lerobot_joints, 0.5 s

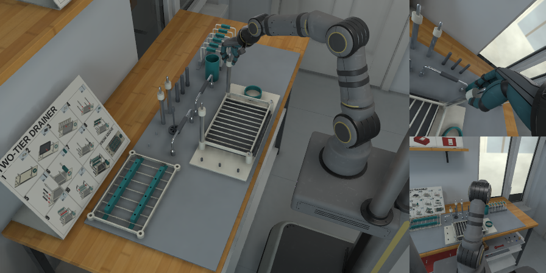R joints 39 19 12 98 2 27 -8, 521 -222 200, 0 1 -100, 93 -37 0, 16, tips 10 25 104, 19 53 105, 4 53 105. Torso joints 576. Base. Camera 156 947 1141, 25 -63 -74, -93 -37 0
{"j1.pos": 38.9, "j2.pos": 18.6, "j3.pos": 11.9, "j4.pos": 98.0, "j5.pos": 1.7, "j6.pos": 26.9, "j7.pos": -8.1, "grip.pos": 19, "thumb_x.pos": 10.2, "thumb_y.pos": 24.9, "thumb_z.pos": 103.7, "index_x.pos": 19.1, "index_y.pos": 53.1, "index_z.pos": 105.1, "middle_x.pos": 4.0, "middle_y.pos": 53.1, "middle_z.pos": 104.7, "t1.pos": 575.7, "forward.pos": 0.0, "left.pos": 0.0, "turn_left.pos": 0.0}

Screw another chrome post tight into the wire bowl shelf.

{"j1.pos": 29.3, "j2.pos": 17.9, "j3.pos": 3.4, "j4.pos": 98.3, "j5.pos": -8.1, "j6.pos": 27.3, "j7.pos": 10.8, "grip.pos": 1, "thumb_x.pos": 19.3, "thumb_y.pos": 51.9, "thumb_z.pos": 92.6, "index_x.pos": 17.7, "index_y.pos": 39.3, "index_z.pos": 100.0, "middle_x.pos": 4.4, "middle_y.pos": 40.3, "middle_z.pos": 98.6, "t1.pos": 575.7, "forward.pos": 0.0, "left.pos": 0.0, "turn_left.pos": 0.0}
